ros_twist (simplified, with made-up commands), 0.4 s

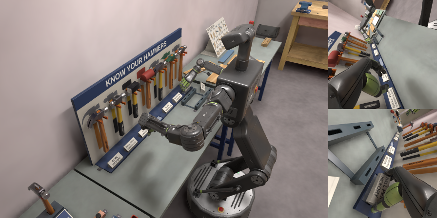R 513 -348 48, 42 1 -91, -1 100 1, 96, tips 15 -8 124, 21 104 125, 4 102 126, -13 98 121, -28 98 106. L 358 371 200, 34 0 -94, 0 100 0, 29, tips 15 -25 124, 24 -69 125, 6 -69 125, -9 -40 66, -21 -39 59. Base. Camera -267 1195 1186, 43 -66 -62, -85 -53 -2

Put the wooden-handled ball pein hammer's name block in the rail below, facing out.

right_twist: {linear: {x: -0.004, y: 0.004, z: -0.030}, angular: {x: 0.00, y: -0.20, z: -0.01}}
right_gripper: {position: 0.081}
right_thumb: {thumb_x: 0.000, thumb_y: 0.000, thumb_z: 0.000}
right_index: {index_x: 0.000, index_y: 0.000, index_z: 0.000}
right_middle: {middle_x: 0.000, middle_y: 0.000, middle_z: 0.000}
right_ring: {ring_x: 0.000, ring_y: 0.000, ring_z: 0.000}
right_little: {little_x: 0.000, little_y: 0.000, little_z: 0.000}
left_twist: {linear: {x: 0.000, y: 0.000, z: 0.000}, angular: {x: 0.00, y: 0.00, z: 0.00}}
left_gripper: {position: 0.029}
left_thumb: {thumb_x: 0.000, thumb_y: 0.000, thumb_z: 0.000}
left_index: {index_x: 0.000, index_y: 0.000, index_z: 0.000}
left_middle: {middle_x: 0.000, middle_y: 0.000, middle_z: 0.000}
left_ring: {ring_x: 0.000, ring_y: 0.000, ring_z: 0.000}
left_little: {little_x: 0.000, little_y: 0.000, little_z: 0.000}
cmd_vel: {linear: {x: 0.000, y: 0.000}, angular: {z: 0.000}}
